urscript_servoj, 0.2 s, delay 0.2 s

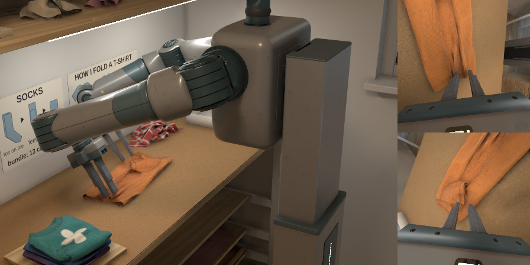R joints 77 11 -107 52 -85 95 -86, 641 -177 45, -39 -27 -88, 70 54 -48, 28. L joints 68 17 -93 72 -80 88 -28, 535 56 32, -50 -7 -86, -85 -12 51, 29. Torso joints 797. Base. Camera -535 1322 892, 47 -80 -37, -87 -50 -1
servoj([1.3442, 0.1957, -1.8641, 0.9017, -1.4803, 1.6563, -1.4988]) # right
rq_move(200) # right
servoj([1.1940, 0.2889, -1.6266, 1.2486, -1.3957, 1.5440, -0.4923]) # left
rq_move(198) # left
set_torso([0.797])
set_base([0.000, 0.000, 0.0000])

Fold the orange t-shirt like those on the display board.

servoj([1.4475, 0.3546, -1.8041, 1.2338, -1.4976, 1.5520, -1.2206]) # right
rq_move(190) # right
servoj([1.3080, 0.3686, -1.6334, 1.5233, -1.5040, 1.4897, -0.2876]) # left
rq_move(190) # left
set_base([0.000, 0.000, 0.0002])
